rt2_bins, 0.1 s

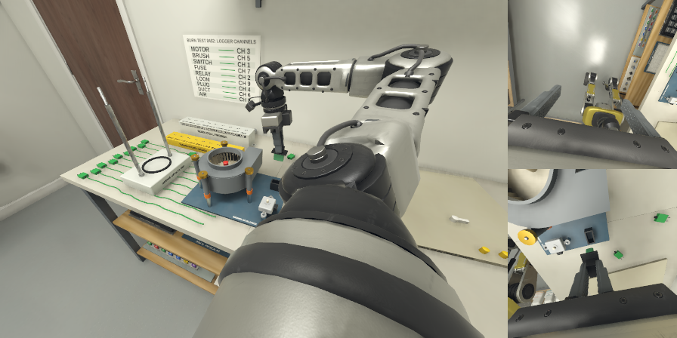R 203 -570 193, -21 -1 -98, 4 -100 0, 15. L 299 165 442, 0 0 -100, 0 -100 0, 110. Base. Head -66 38. Camera 75 -79 494, 32 -72 -61, -91 -41 0

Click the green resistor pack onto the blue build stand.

0 128 128 113 128 128 128 255 128 128 128 128 128 128 0 128 128 128 128 128
